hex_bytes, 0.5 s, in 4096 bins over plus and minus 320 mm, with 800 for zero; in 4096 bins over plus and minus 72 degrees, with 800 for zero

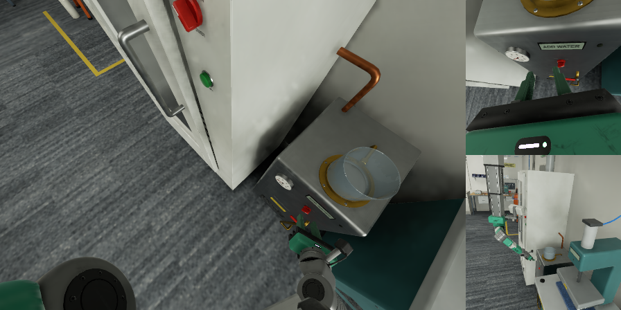R 244 558 -21, 29 71 65, 87 9 -49, 37. Base. Camera 1372, 0 93 36, 100 0 0

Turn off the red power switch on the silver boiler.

7498188B7800800800A99800800800
